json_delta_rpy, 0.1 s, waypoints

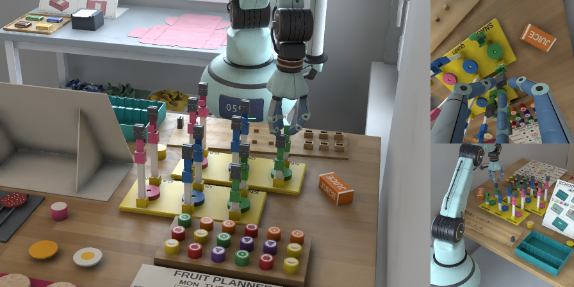R 583 194 174, 1 -3 -100, 88 48 0, 25, tips 0 -21 147, 18 10 146, -18 10 146. Base. Camera 1990 338 862, -87 -19 -46, -22 98 1

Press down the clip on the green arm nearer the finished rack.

{"arm": {"position": {"x": 0.0, "y": 0.0, "z": -0.1}, "rotation": {"roll": -0.3, "pitch": 0.8, "yaw": 0.3}, "grip": 0.14, "thumb": {"thumb_x": 0.0, "thumb_y": 6.0, "thumb_z": -1.0}, "index": {"index_x": -4.0, "index_y": -2.0, "index_z": 0.0}, "middle": {"middle_x": 3.0, "middle_y": -2.0, "middle_z": 0.0}}, "base": {"forward": -0.4, "left": 0.3, "turn_left": 0.0}}
